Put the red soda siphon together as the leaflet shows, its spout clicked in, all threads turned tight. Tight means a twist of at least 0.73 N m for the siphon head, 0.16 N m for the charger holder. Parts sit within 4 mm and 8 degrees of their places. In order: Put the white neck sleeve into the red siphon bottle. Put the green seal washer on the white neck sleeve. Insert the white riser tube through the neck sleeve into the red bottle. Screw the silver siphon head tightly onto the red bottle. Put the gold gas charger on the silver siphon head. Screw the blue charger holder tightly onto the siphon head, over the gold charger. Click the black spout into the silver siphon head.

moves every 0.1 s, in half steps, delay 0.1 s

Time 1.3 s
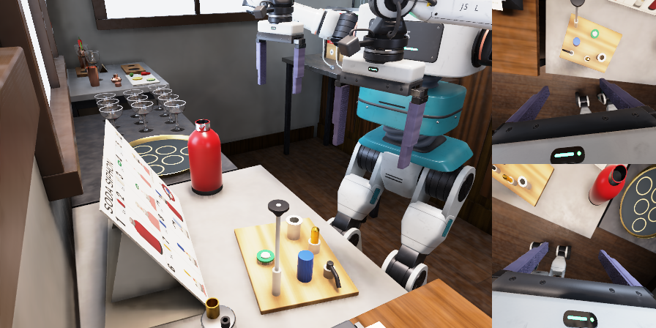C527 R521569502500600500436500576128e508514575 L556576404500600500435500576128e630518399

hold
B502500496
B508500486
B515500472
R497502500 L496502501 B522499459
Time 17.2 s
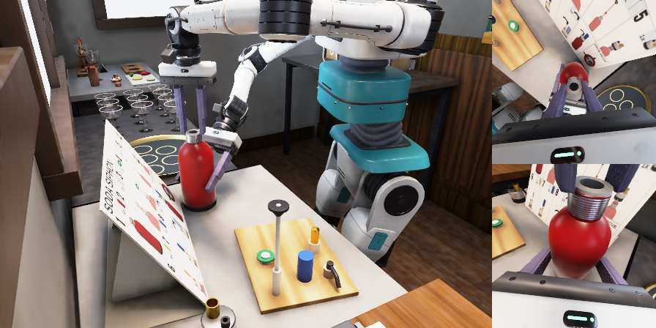C527 R461624460457559431415500553093e504564578 L464588465500600500401500517056e515514411

hold
L500496500
L501484499
L503472489
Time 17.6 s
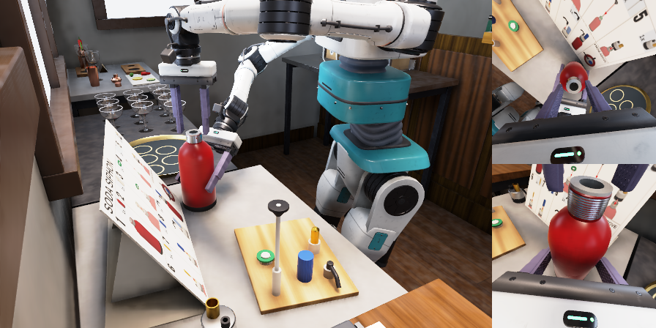C527 R461624460457559431415500553093e504564578 L464586465500600500401500517056e515513411

L507472458
L512480425
L520496407
L527512403e550502428
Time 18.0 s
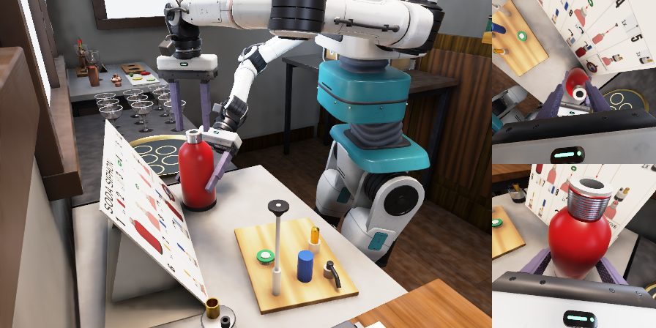C527 R461624460457559431415500553093e504564578 L466582451500600500401500517056e521512400

L538530409
L549542418
L554552424
L557556429
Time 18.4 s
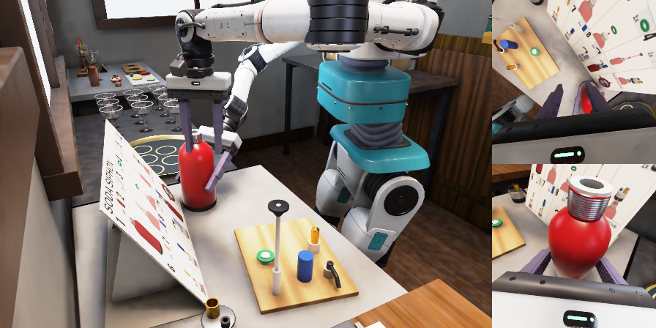C527 R461624460457559431415500553093e504564578 L477591432500600500401500517056e534516385

L561558434
L561558437
L561560437e565520461
L561562439e569516465
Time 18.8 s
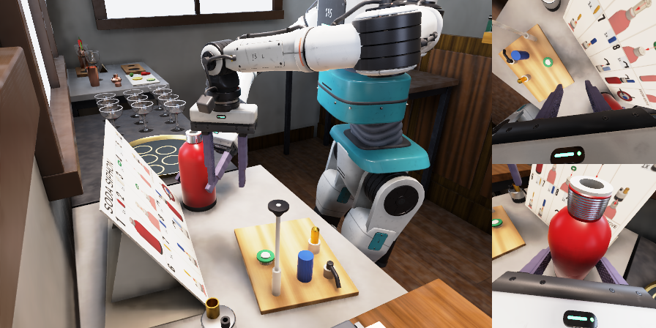C527 R461624460457559431415500553093e504564578 L490604418500600500401500517056e550522374

L561564442e566514471
L560562444
L554560446
L547558453
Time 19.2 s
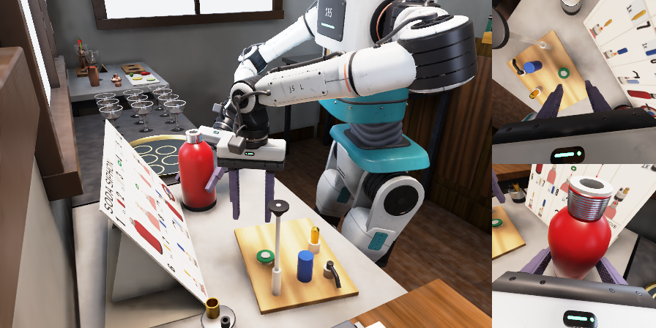C527 R461624460457559431415500553093e504564578 L503618406500600500401500517056e564525369

L528546474
L510532490
L503516497
hold
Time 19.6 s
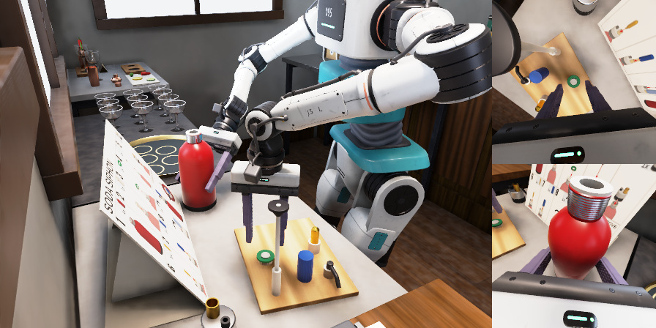C527 R461624460457559431415500553093e504564578 L507626402500600500401500517056e567527368

hold
hold
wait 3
L500514500
L500528500
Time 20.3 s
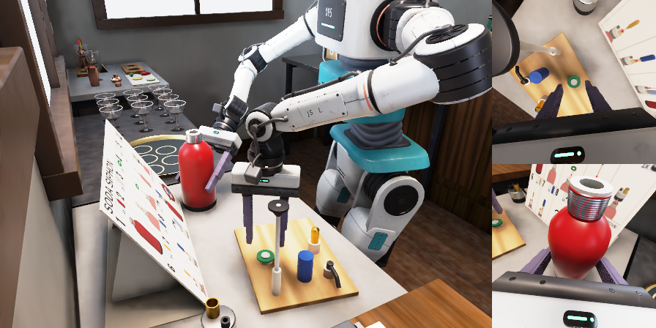C527 R461624460457559431415500553093e504564578 L507627402500600500401500517056e566528368

L501536501
L500536503
L500530500
L501520499
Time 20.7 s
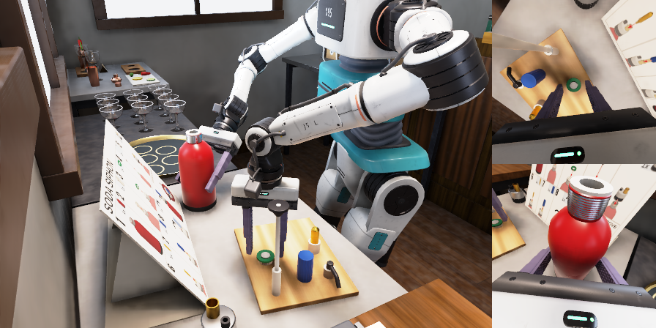C527 R461624460457559431415500553093e504564578 L507634402500600500401500517056e563530369

L500510500
hold
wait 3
L501500499500500500478
hold
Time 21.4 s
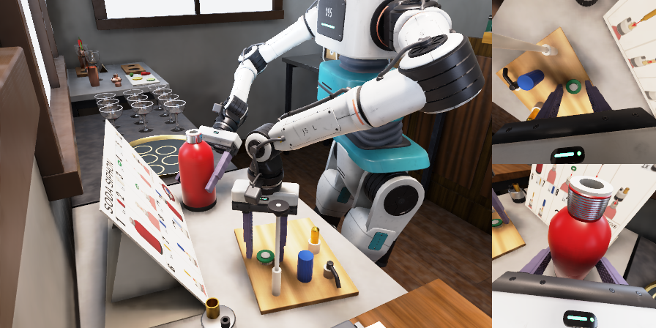C527 R461624460457559431415500553093e504564578 L507636402500600500401500517056e563530369

L501500501
hold
L500498500
L500484500
